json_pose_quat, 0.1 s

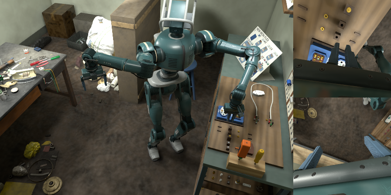R 164 -571 345, 0 0 -100, 0 100 0, 110. L 509 173 115, 1 0 -100, -47 -88 0, 16. Base. Camera 1252 -659 1253, -68 25 -69, 35 94 0
{"right": {"position": [0.164, -0.571, 0.345], "rotation": [0.000, 0.000, -1.000, 0.000], "gripper": 0.110}, "left": {"position": [0.509, 0.173, 0.115], "rotation": [0.001, -0.970, 0.243, -0.004], "gripper": 0.016}, "base": [0.000, 0.000, 0.000]}

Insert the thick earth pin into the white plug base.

{"left": {"position": [0.553, 0.150, 0.115], "rotation": [0.002, -0.970, 0.243, -0.007]}}
